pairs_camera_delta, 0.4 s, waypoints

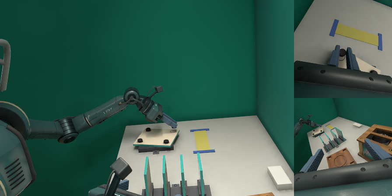R 4 186 708, 52 -3 86, 85 12 -51, 110. L 109 106 1484, 82 55 17, 0 29 -96, 18. Base. Camera 625, -11 -95 -31

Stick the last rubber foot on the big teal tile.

R: position x=+0 y=+0 z=+0 | L: position x=-4 y=+14 z=+4 rotation rx=+0.4 ry=-0.2 rz=+0.2 grip=+10 | base forward=+0 left=+0 turn_left=+0.0
